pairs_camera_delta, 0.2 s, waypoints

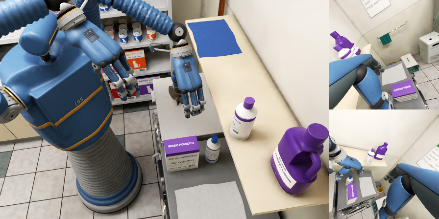R -185 -116 910, 5 63 77, 80 44 -41, 154, tips 26 -17 196, 37 167 199, 7 168 200, -22 168 194. L 85 -43 1176, 2 61 79, -35 -74 57, 137, tips 27 7 198, 37 -156 200, 7 -156 200, -22 -158 194. Camera 2253, -5 -63 -77

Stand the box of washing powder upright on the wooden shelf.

R: position x=+0 y=+0 z=+0 | L: position x=-6 y=+56 z=+28 rotation rx=-1.6 ry=+4.8 rz=+3.3 grip=+1 thumb thumb_x=+0 thumb_y=+0 thumb_z=+0 middle middle_x=+0 middle_y=+0 middle_z=+0 ring ring_x=+0 ring_y=+0 ring_z=+0
